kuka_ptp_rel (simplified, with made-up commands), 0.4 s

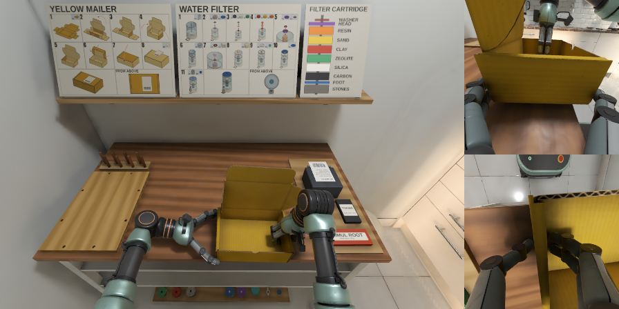R joints 9 -4 101 7 -106 -87, 474 -173 882, 7 19 -98, 0 98 19, 24, tips 0 -21 145, 12 19 146, -12 20 147. L joints 12 4 70 78 -89 -8, 478 46 900, 0 -96 -27, -100 0 -1, 126, tips 0 86 139, 12 -84 140, -12 -84 140. Torso joints 793. Base. Head 0 41. Camera 138 0 1563, 75 0 -66, 0 -100 0

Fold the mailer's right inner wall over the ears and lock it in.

R: GRIP(24.4)
L: PTP_REL {A1 0.48, A2 -0.06, A3 -2.46, A4 -0.04, A5 0.40, A6 -1.95}
